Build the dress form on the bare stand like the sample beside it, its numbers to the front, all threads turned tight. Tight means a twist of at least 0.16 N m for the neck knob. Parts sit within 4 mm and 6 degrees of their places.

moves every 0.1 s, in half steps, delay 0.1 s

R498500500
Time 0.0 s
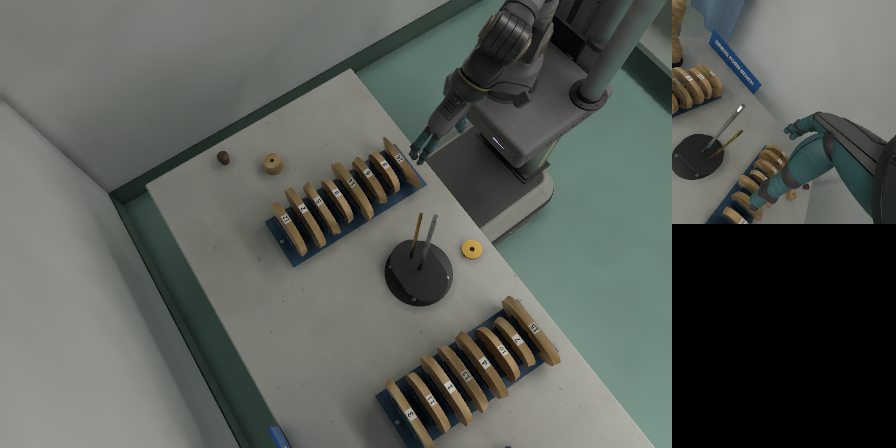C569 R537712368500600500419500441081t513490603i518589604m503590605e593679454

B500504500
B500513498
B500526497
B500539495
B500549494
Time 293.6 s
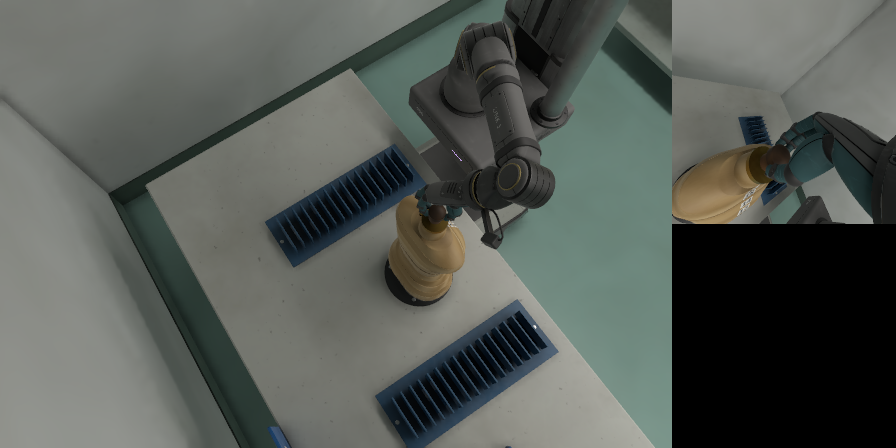C569 R534723339500600499409500542024t512521605i518557605m503558606e558697406

R500500502502474498500t501506499i500496499m500498499
R500500500502438498500t500499500i500501500m500501500
R500500500500406498500t499499500i500501500
R500500502500384498500t499498500i500501500m500502500
R501498504498378498500t499498500i500502500m500502500
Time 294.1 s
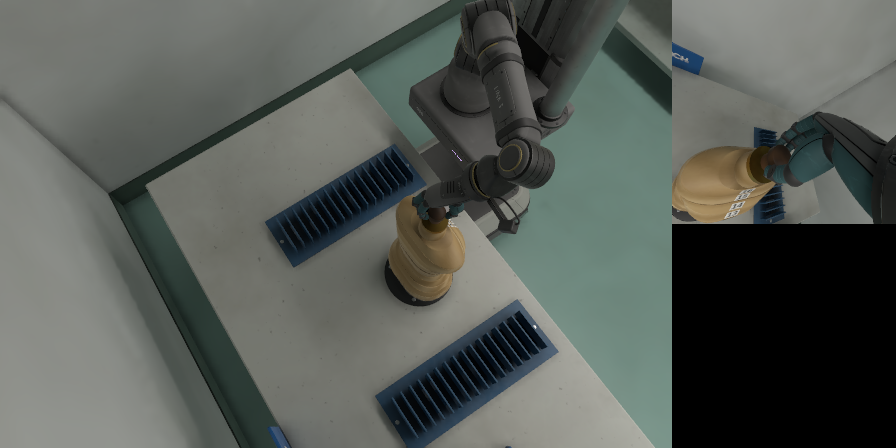C569 R535723339501600501400501501028t513519605i518559606m503560606e558691416

R502498502498378498500t499497500i500503500m500503500
R502498502498378498500
R500498502498378500500m500501500
R498498502496378499500
R496496501496378497500i500499500
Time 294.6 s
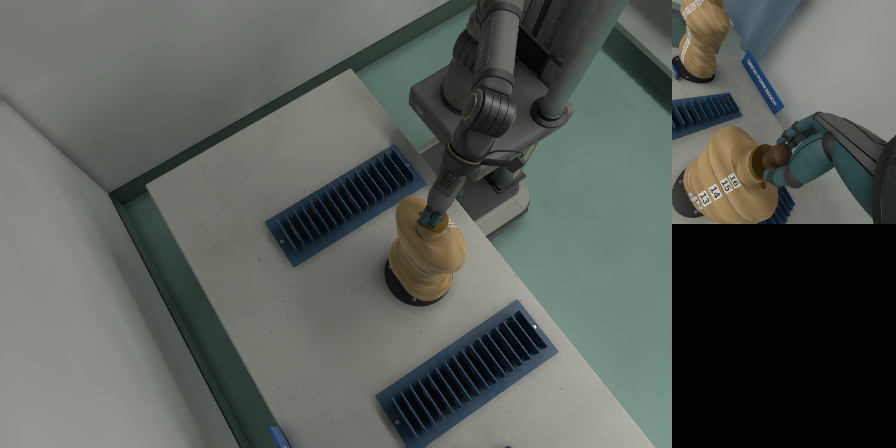C569 R536723339500600502443502418034t512516605i518562606m503563606e565683437

R496496499498378498500
R496496499498376498500
R496498501498376498500t501501500m500499500
R498498502499376496500
R498498502499376496500t501502500e391552432
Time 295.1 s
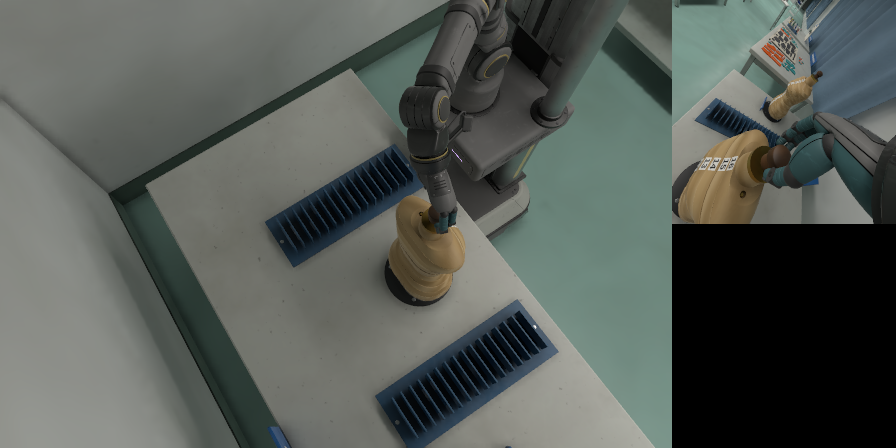C569 R535723340499600501535501406034t512516605i518561606m503562606e558684434

R498498502501376496500
R493498503498384498500
R496502501500420498500m500500499
Rt500501499
R500500502502490500500
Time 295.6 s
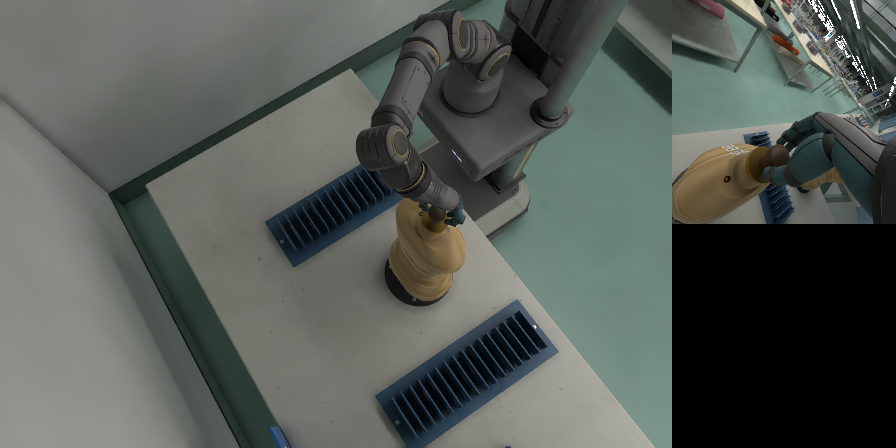C569 R535723339501600500593499463032t513517605i518561606m503561605e538698416

hold
hold
R498500502500504500500t499500500i500496499m500498500
R498502502498506502500i500494499m500496500
R498500502498510502500t500499501i500494500
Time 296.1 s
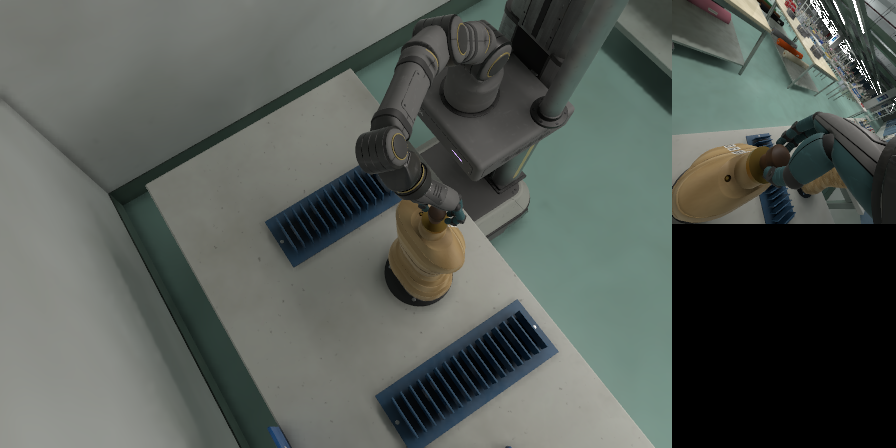C569 R535723340500600501593500464031t513517604i518559605m503561605e538700415

R500500502500520500500i500501500m500496500
R498498500500554500500m500496500
R500498500500592500500m500496501
R500498502500616500500t501511498i499492499m500498499
R500500502500624500500t502522494i499485496m501495497
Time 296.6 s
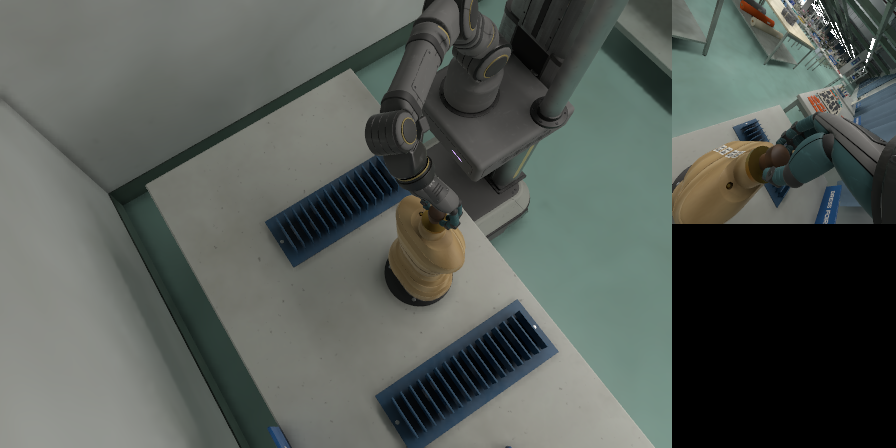C569 R535723339500600500572501430030t513516605i518559605m503556606e542692424

R498500502500624500500t503529490i499481494m501492496
R496500499498624502500t503527491m501491496
R496498499498624502500i499483494m500490496
R496498499500624502500m500489496
R496500501500624500500
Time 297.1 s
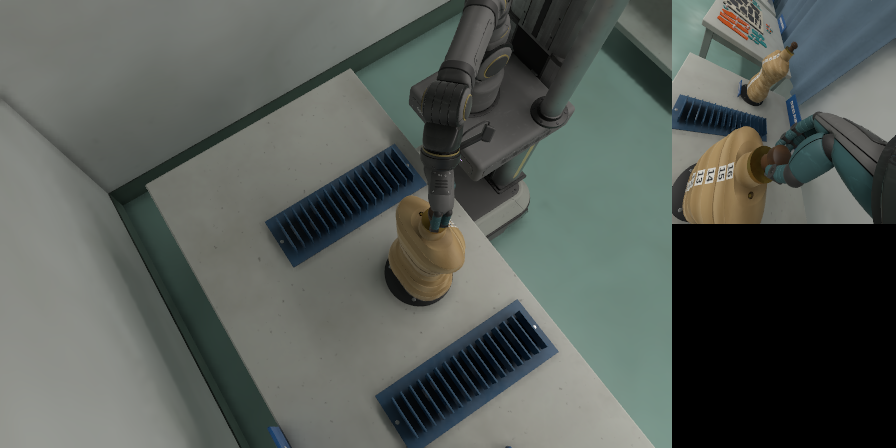C569 R535723339500600501482501402024t512520604i517556605m504557605e563683438

R496500501500624500500
R496498501500624502500
R496498501500624502500
R496498501500624502500
R495498503500626502500
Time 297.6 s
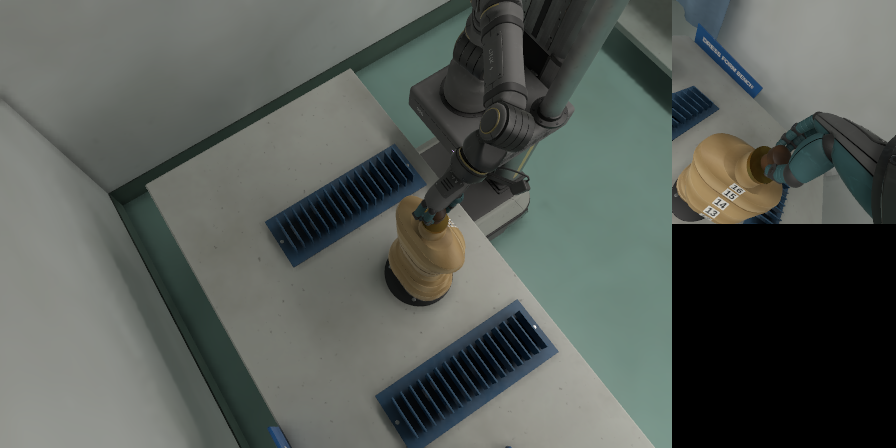C569 R535723339501600500408501460024t513520604i517556605m503557605e562684432

R497498504502626502500
R497498504502618502500t502523493i500484495m500491497
R499498504502580502500t501518495i501487496m500493498
R501498504500538500500t501520494i500485496m501492498
R501498504500510500500t502523493i500484495m501490497
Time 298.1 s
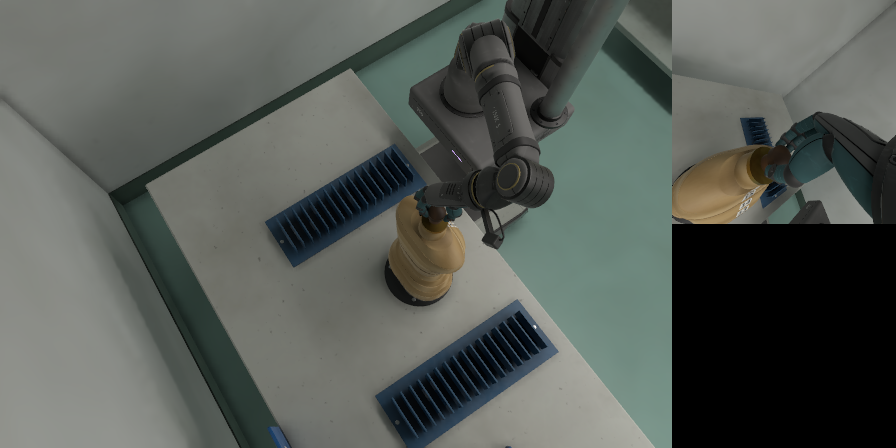C569 R534723339500600500409500541024t512520604i518556605m503557605e557697407

Rt503526491i499482494m501489496
hold
Rt502520494i499486495m500492497
R502498502500488498500t500507499i499495499m500497499
R502498500500472498500t500499500i500501500m500501500
R502498500500436498500t500499500i500501500m500501500
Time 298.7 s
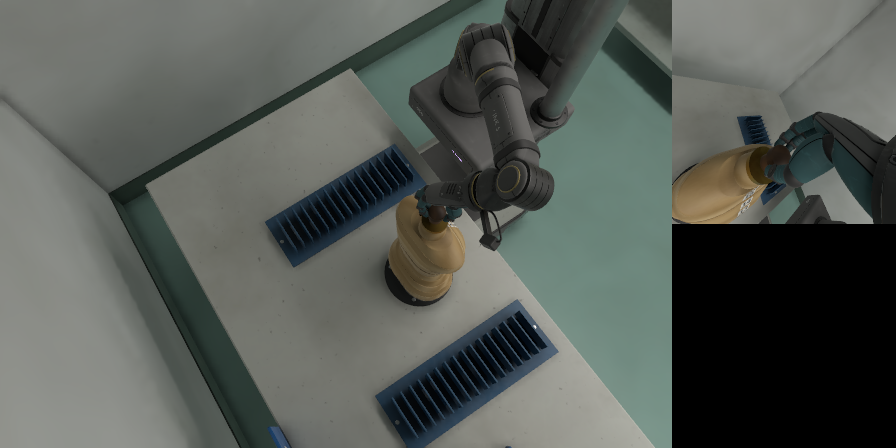C569 R534723339499600500409499542025t513519604i519556605m503557606e558697406

R502498500500404498500t499498500i500501500m500502500
R504498503500382498500t499497500i500502500m500502500
R503498505498376498500t499496500i500503500m500503500
R502500502498376500500t500498500
R500500502498376500500
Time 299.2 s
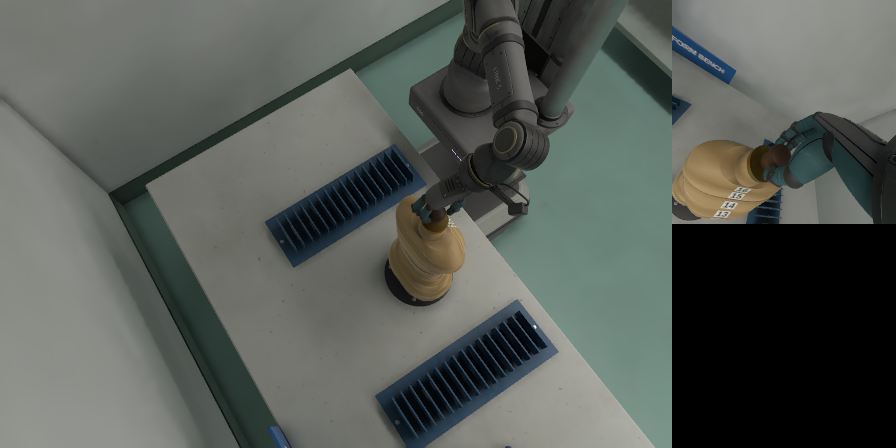C569 R535723339501600501404501472032t512516605i519560606m503561606e560686426

R500498502498378500500
R498496502498378498500
R496496501498378498500m500499500
R496496501498376498500
R496498501498376498500t500501500i499500500
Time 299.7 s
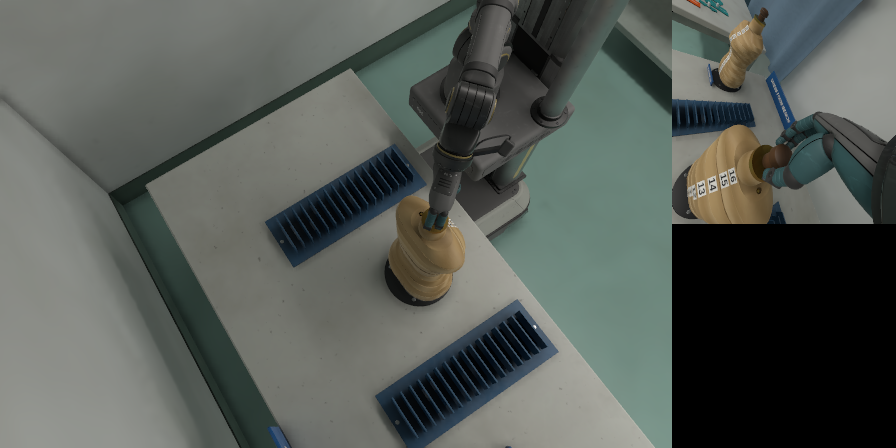C569 R536723339500600502469502405034t512515605i519561606m503563606e566682439

R498498502498376498500
R498498502498376498500t500502500
R498498502498376498500
R496498501498376498500m500499499
R496500501500384498500
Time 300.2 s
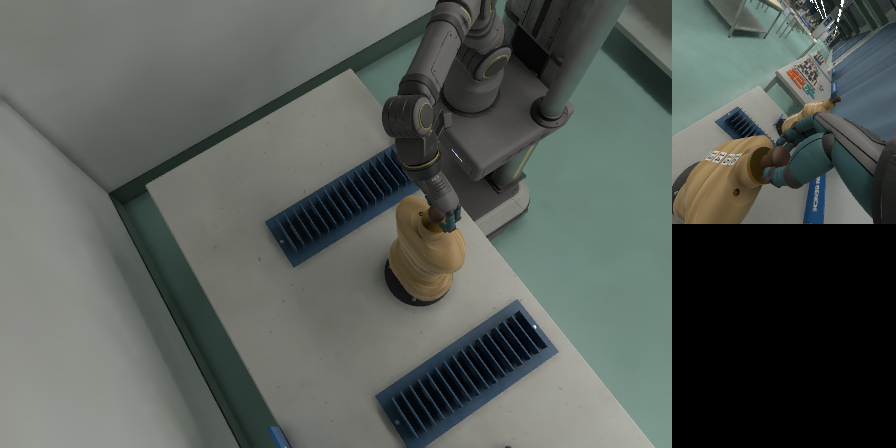C569 R536723340499600500561501421033t513517605i518561606m503562606e549688429

R496502501500420498500t500501500
R498504502502462498500
hold
Rt500501500
R498500502500500500500t500502500
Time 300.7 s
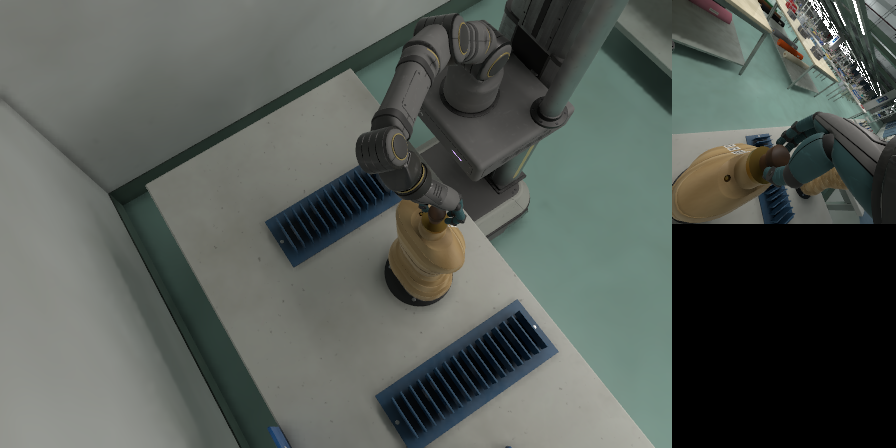C569 R535723340500600500594500465032t513517605i518561606m503561605e538699415

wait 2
R500498500500502500500i500496500m500498501
R500498500500506502500t500501500i500494500m500495501
R500498500500510502500i500493500m500495500
R498498502500520500500t500501500i500493500m500494500
R498498502500554500500t500506499i499495499m500498499
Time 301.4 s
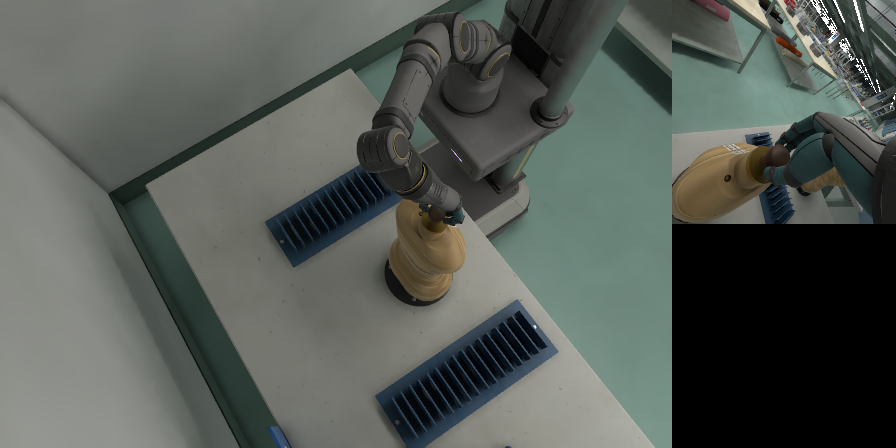C569 R535723340500600500593500462028t513517605i518557606m503557606e539699416

R500498502500592500500t501517496i499490497m500495498
R500498502500616500500t503527492i499484494m500492497
R498498500498624500500t504529490i499482493m500491496
R498498500498624500500t505529490i499481493m501489496
R498498500500626502500
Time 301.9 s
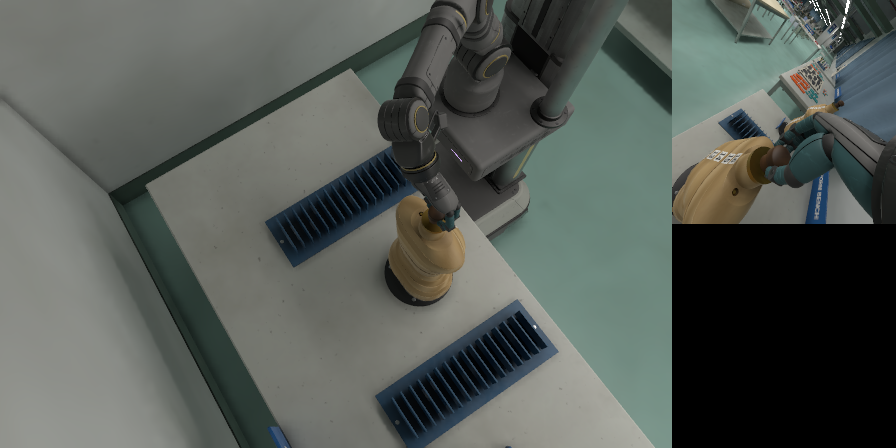C569 R535723339500600501549501413024t511519604i519555606m503556606e551686431

R498498500500624502500
R498498502500624502500i497482493
R500498502498624500500
R500498502498624500500
R498498500500624502500
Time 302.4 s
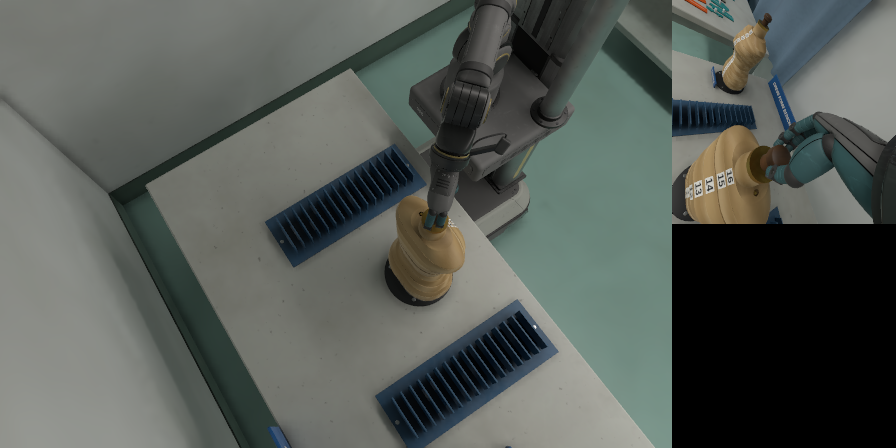C569 R535723339500600501455501411024t511520604i520555606m504557606e566682439

R498498500500626502500
R498498502500626502500t506527490i497480492m500488495
R498498502500626502500
R498496502500626502500
R500498502502618500500
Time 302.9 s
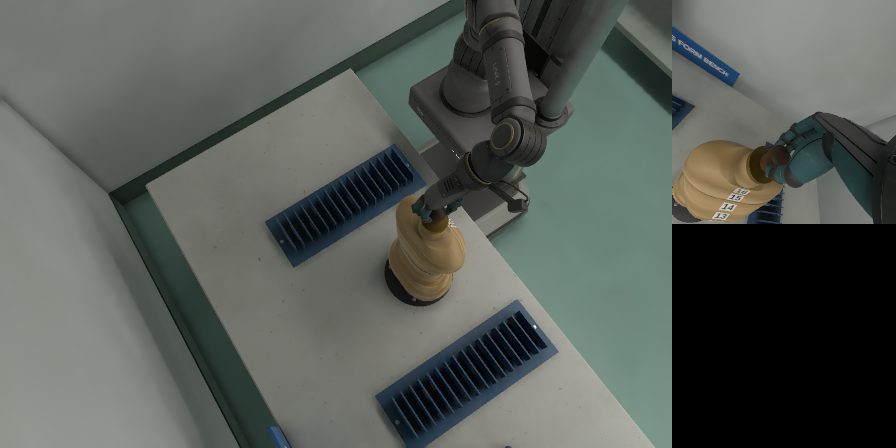C569 R534723339501600500401501488024t512520604i518556606m503556606e559687423

R500498502502582500500
R502498502502540500500
hold
hold
hold
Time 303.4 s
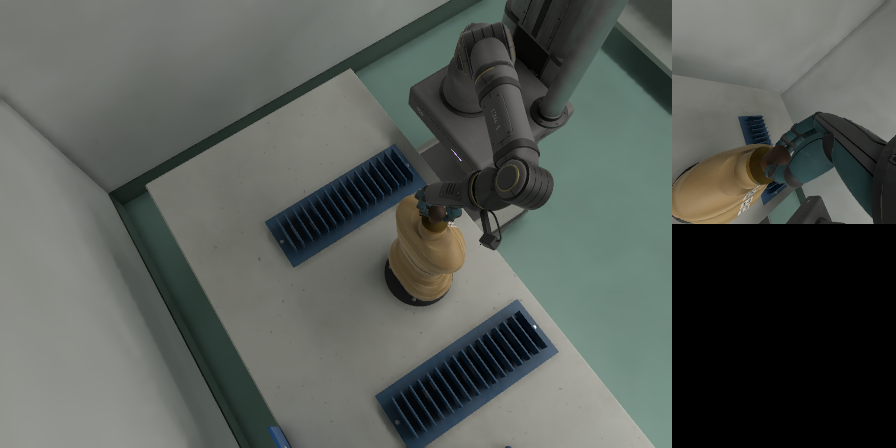C569 R534723339500600500409500542024t513520604i517556606m502556605e558698406

R504498503500490500500t502514496i500489497m501494498
R504498501500472500500t499500500i500499500m500499500
R504498501500438498500t500499500i500501500m500501500
R504498501500404498500t499498500i500501500m500501500
R504498503500384498500t500498500i500501500m500502500
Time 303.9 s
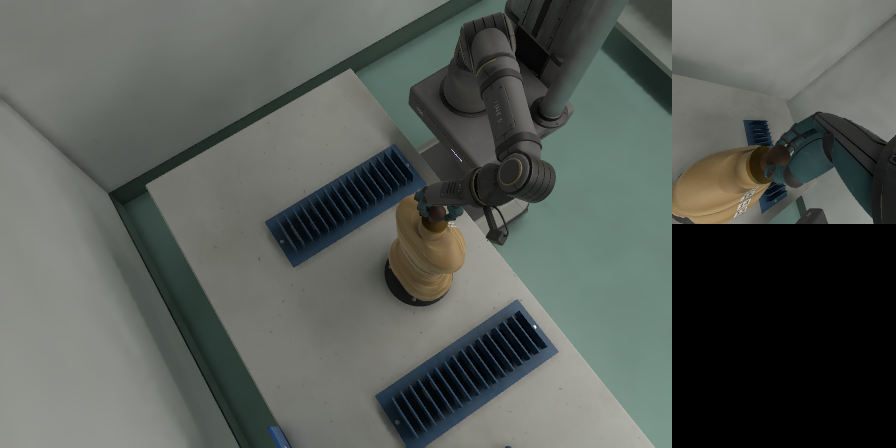C569 R534723339500600500404500527027t513519604i517558606m502558606e558694411

R504498503500378500500t500497500i500501500m500502500
R504498501500376500500t500497500i499503499m500503499
R502500500500376500500t500497500m500503499
R500498502498378500500
R498498502498378500500
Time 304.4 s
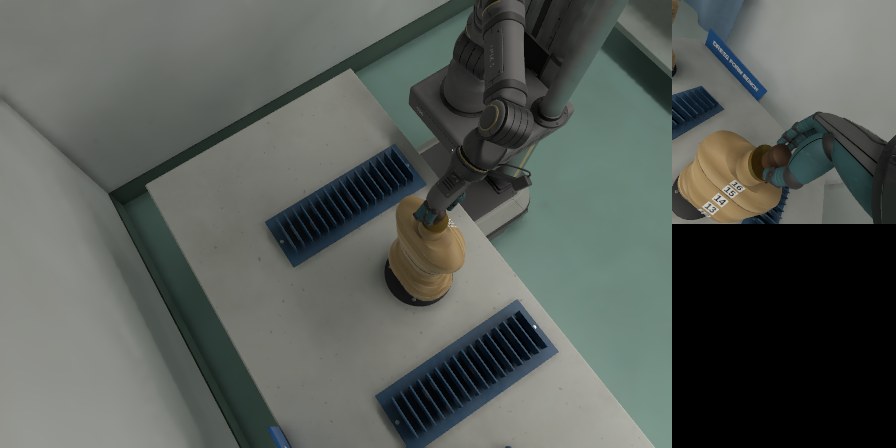C569 R536723339500600501422501437034t513515604i517562606m502562605e564683435

R496496501498378500500i500499500m500499500
R496496499498376498500t500501500i501500500m501499500
R496496499498376498500t500502500i501499500
R498498500498376498500m501499500
R498498502500376498500t500502500e399534445
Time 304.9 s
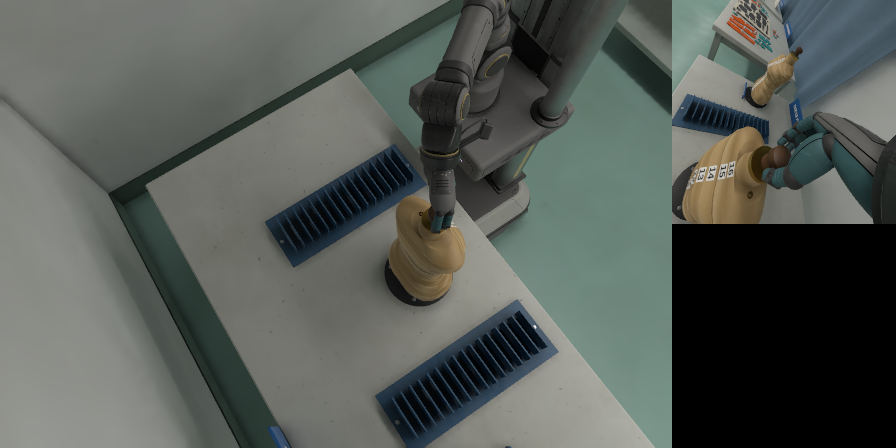C569 R536723339499600501507501400035t513515604i517562605m503562605e562683437

R498500502500376498500
R495500503500376498500
R495502503500382498500
R496502501500420498500t499502500
R496504501502462498500
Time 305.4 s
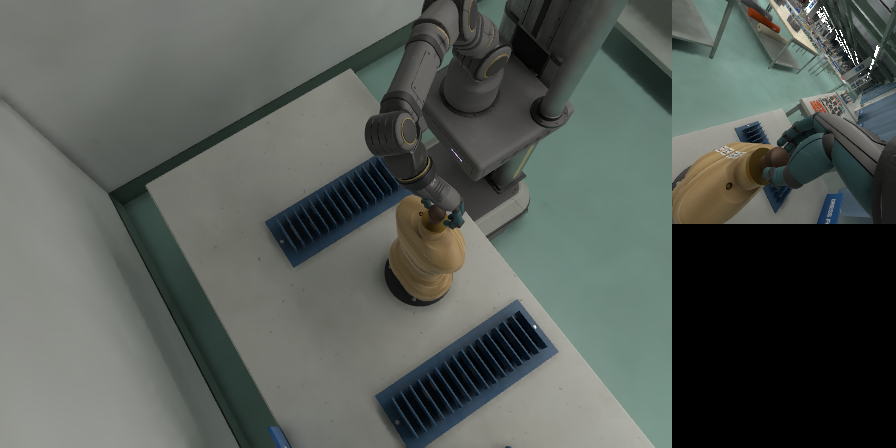C569 R536723340500600499586500449033t513516604i517562605m503561605e540695421

R500500502502490500500
hold
Rt500502500
R500500502
hold
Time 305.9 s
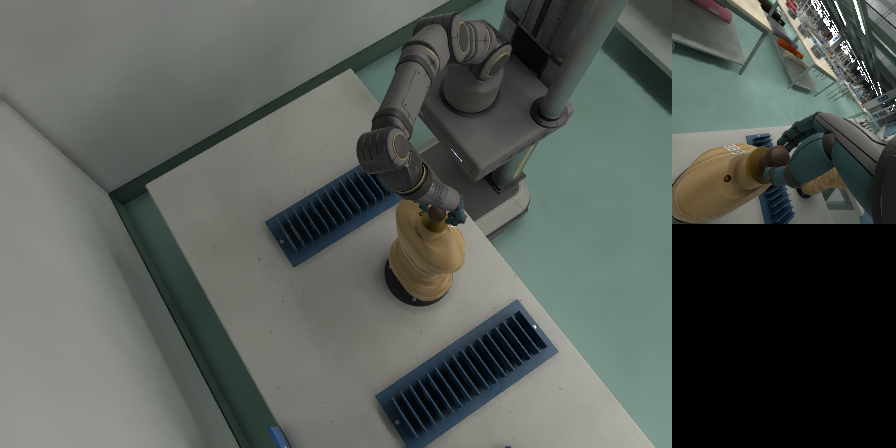C569 R535723340500600500594500465032t512517605i517562605m503561605e538699415

R498500502500502500500t500501500i500495500m500495500
R498500502500504500500
R498502502500508500500i500495500m500495500
R498500502500512500500i500495500m500495500
R498500500500536500500t501507499i500497499m500499499
R498498500500572500500t502518496i500491497m501496498
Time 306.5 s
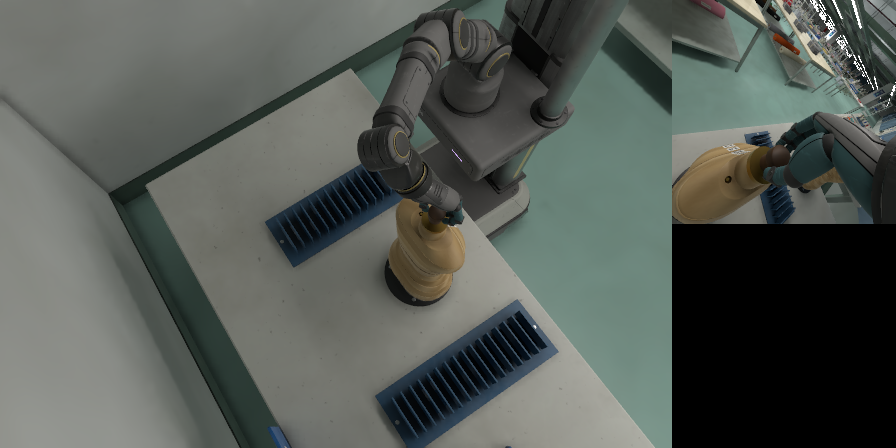C569 R535723340500600500591500459028t512517605i517557606m503557606e538698417

R500500502500606500500t503527492i500485495m501493497
R500498502498620500500t503528491i499484495m501492497
R500498500498624502500t503528490i499483494m500490496
R498500500500624502500
R498500500500624500500t505527491
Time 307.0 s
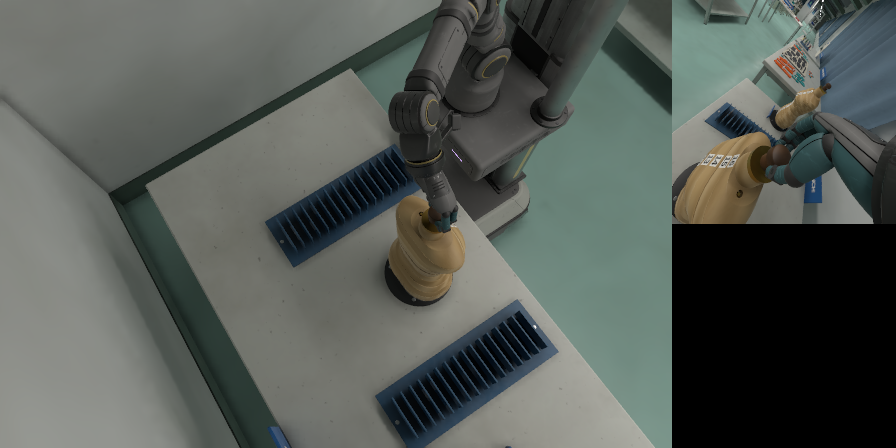C569 R535723339500600500530500405024t511520604i518556605m503557605e554685433

R498498500500624500500
R498498500500624500500
R500500500500624502500
R500500500500624502500
R498498500500624502500
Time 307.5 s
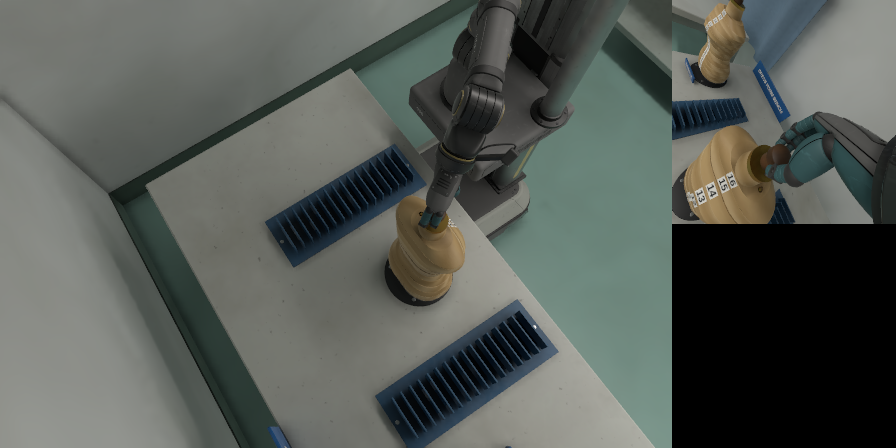C569 R535724339501600501438501422024t512520604i518557605m503557605e566682438

R498498500500624502500
R498498500500624502500
R498498500500626502500
R498498502500626502500
R498498502502602502500
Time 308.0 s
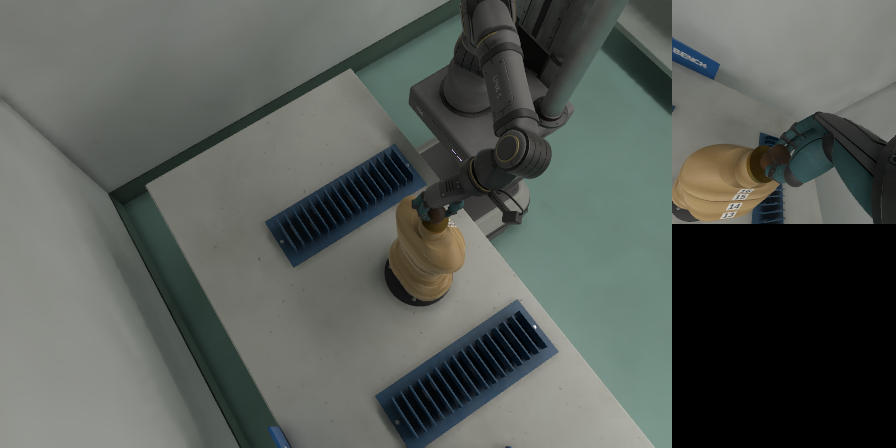C569 R535723339501600499400501508024t512520604i518557605m503557605e558689420

R500498502502560502500
hold
hold
hold
R500498502502490498500t502514497i499490498m500495499
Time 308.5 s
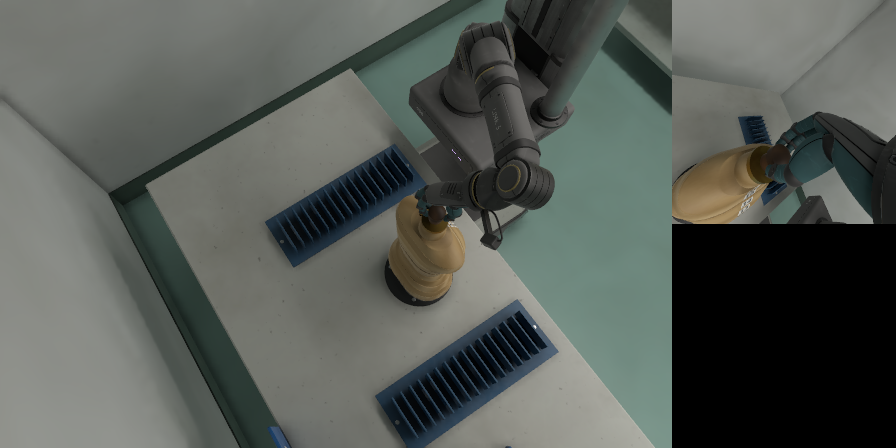C569 R534724339499600500409500542024t512520604i518557605m503557605e558697406

R500498500502472498500t499500500i500499500m500499500
R500498500500438498500t500499500i500501500m500501500
R500498500498406498500t500498500i500501500m500502500
R502498502498386498500t500498500i500502500m500502500
R501498504500378498500t500497500i500502500m500502500
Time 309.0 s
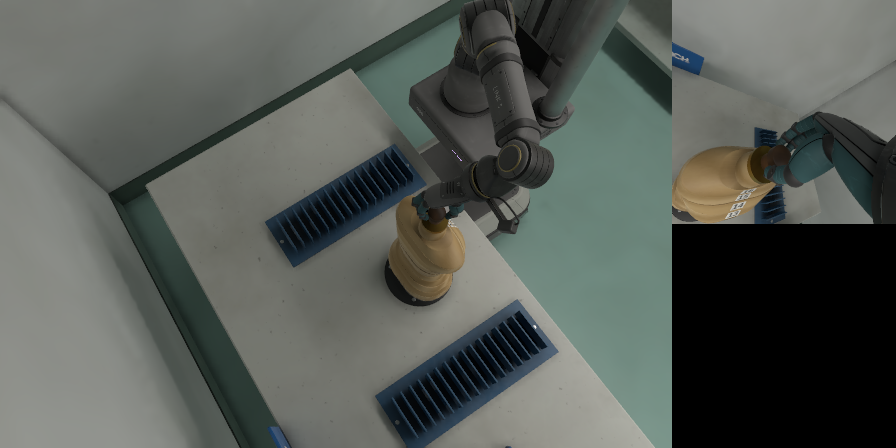C569 R535723339501600500400501501029t512518605i518559606m503560606e557691416

R502500502500378500500i500502499
R502500502498378500500
R500498502498378498500i500501500
R498496502498378498500m500499499
R496496501496378497500
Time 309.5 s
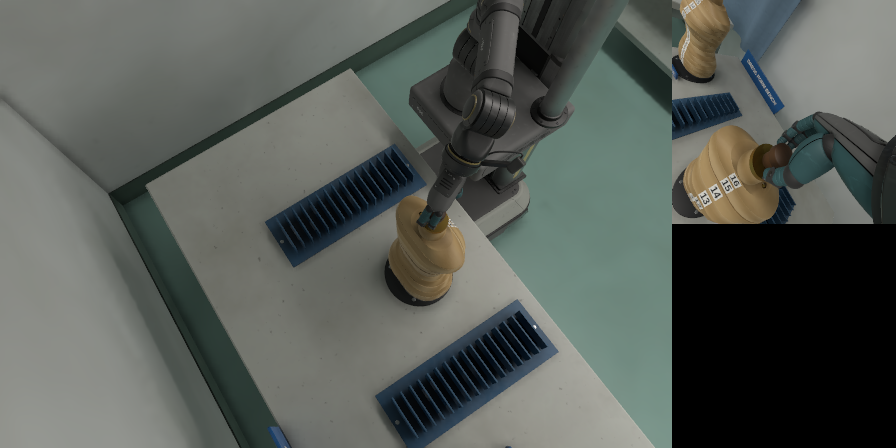C569 R536724339501600502443502418034t512516605i518562605m502562606e565683437

R496496501496376497500i500499500
R496496501496376497500
R498498500498376498500e411522461
R498500500498376498500
R498498502498376498500t500501500m501500501
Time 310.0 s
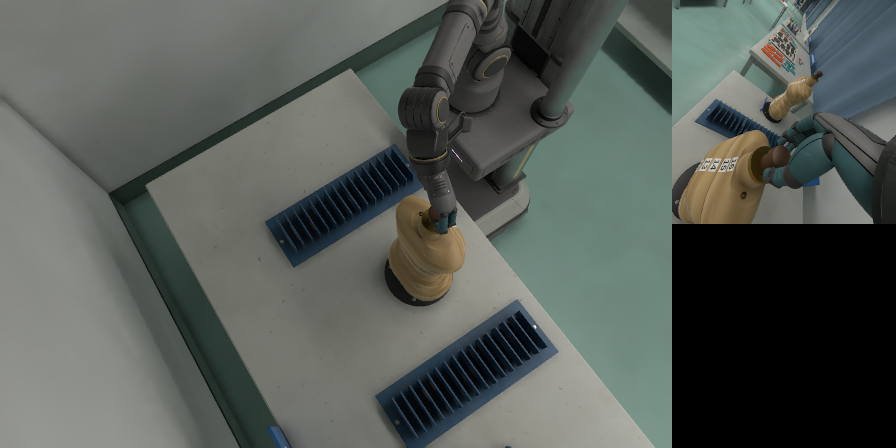C569 R536723339500600501535501406033t512516605i518561605m503561605e557684435

R497498504498376498500
R497500504500384500500
R495502503500420500500t500501500
hold
hold
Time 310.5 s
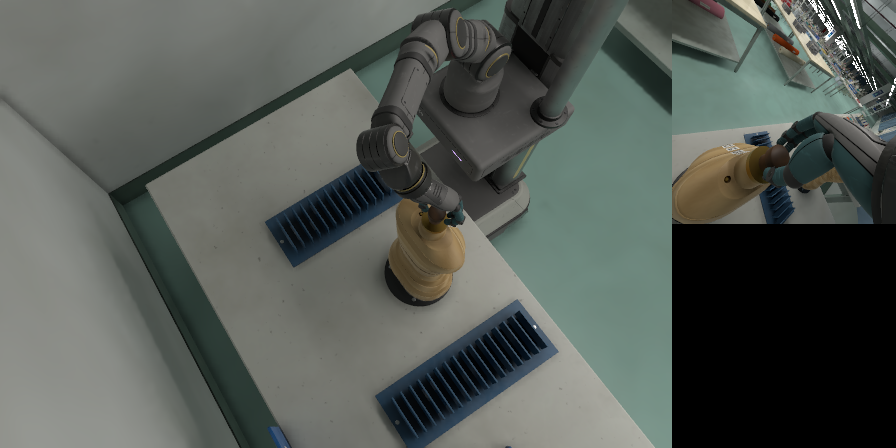C569 R535723339500600500593500463032t512516605i518561605m503561606e537699417

R500500502t500501500
hold
hold
hold
Rt500506500i500495500m500494500
R500500502500504500500
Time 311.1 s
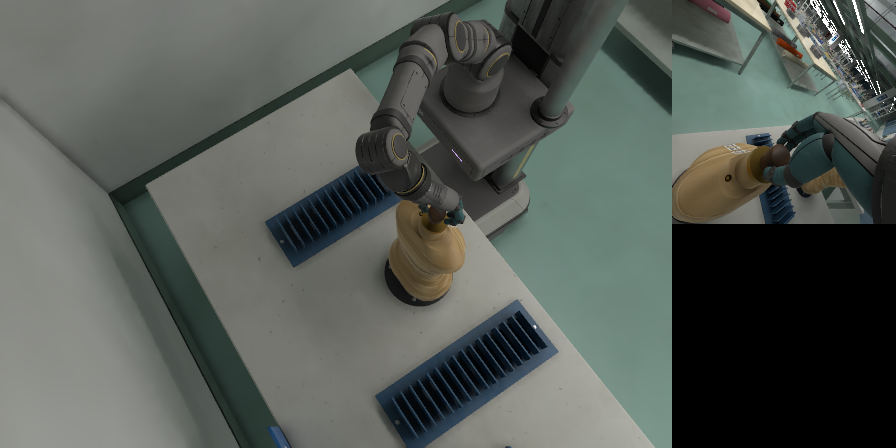C569 R535723340500600500593500464032t512517605i518561605m503561606e537700415

R500500502500510500500t500501500i500495500m500494500
R500500502500522500500t500503499i500499500m500498499
R500498500500558500500t502514497i500494498m500495498
R498498500500596502500t503525493i499488496m500493497
R500498502500622502500t504530489i499484494m500491496
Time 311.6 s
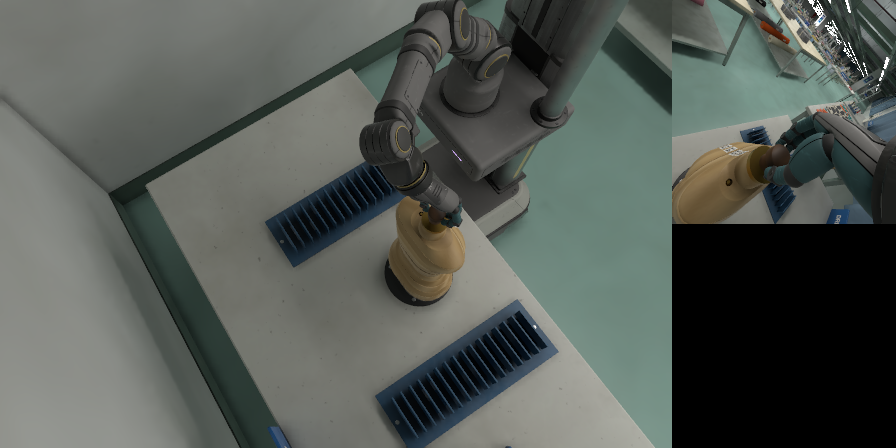C569 R535724339500600501582500443026t512518605i518557605m503557606e539696420

R500498500500630500500t503526492i499486496
R500498500500632500500t504527491i499485495
R500498500500632500500t504527490i499484494m501490496
R500498500500630502500
R500498500500628502500
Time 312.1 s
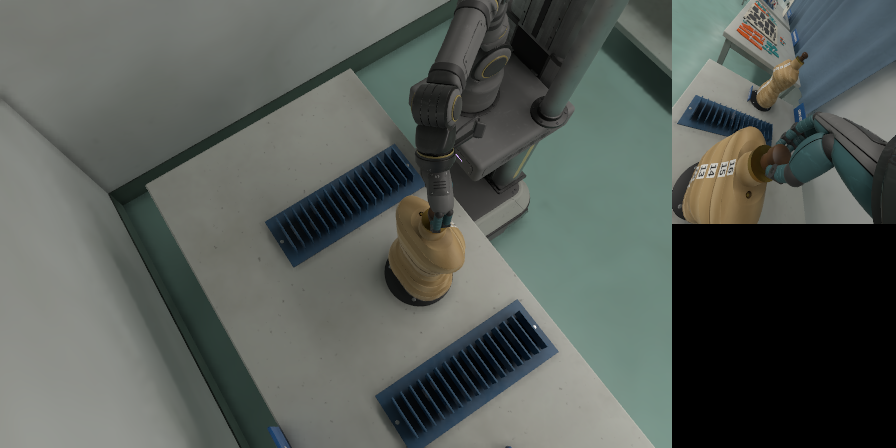C569 R535724339501600501494501400024t512521604i517557605m503557605e561683437

R500500500500628502500
R498498500500630502500
R496498497500632502500
R496496499500632502500
R496496499500634502500
